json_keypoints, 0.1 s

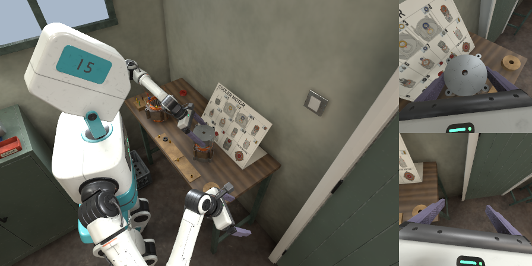R 490 -297 1021, 61 3 -79, 4 -100 0, 128. L 506 188 942, 59 -28 -76, -43 -90 0, 115. Camera 243 -632 1891, 19 65 -73, 96 -28 0
{"right": {"points": [417.1, -299.8, 1116.6, 486.7, -222.8, 1021.2, 493.3, -370.6, 1021.4]}, "left": {"points": [435.7, 221.2, 1033.5, 477.3, 127.1, 942.1, 535.0, 248.8, 942.4]}}

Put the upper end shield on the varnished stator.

{"right": {"points": [416.8, -300.0, 1116.6, 486.4, -223.0, 1021.2, 493.0, -370.9, 1021.5]}, "left": {"points": [434.7, 221.4, 1025.5, 478.5, 131.9, 934.1, 531.9, 244.6, 934.3]}}
